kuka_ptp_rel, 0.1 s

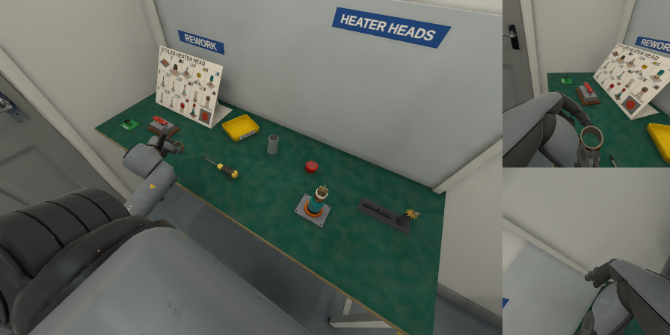R joints -21 44 36 129 -107 53 -93, 487 -316 438, 63 76 -20, 68 -65 -34, 96, tips 17 -13 122, 29 106 123, 6 107 125, -18 107 121. L joints -37 23 18 123 -1 -50 105, 378 556 178, 68 -7 -73, -4 -100 5, 19, tips 17 -22 123, 25 -68 125, 6 -45 63, -14 -43 56. Torso joints 768. Base. Head 35 52. Camera 112 43 715, 51 35 -79, 57 -82 0

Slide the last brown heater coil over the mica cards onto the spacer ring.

R: PTP_REL {A1 0.06, A2 0.03, A3 -0.06, A4 -0.11, A5 0.00, A6 -0.01, A7 -0.03}
L: PTP_REL {A1 0.83, A2 0.74, A3 -1.12, A4 0.77, A5 0.40, A6 -0.72, A7 -0.79}
L: GRIP(3.8)
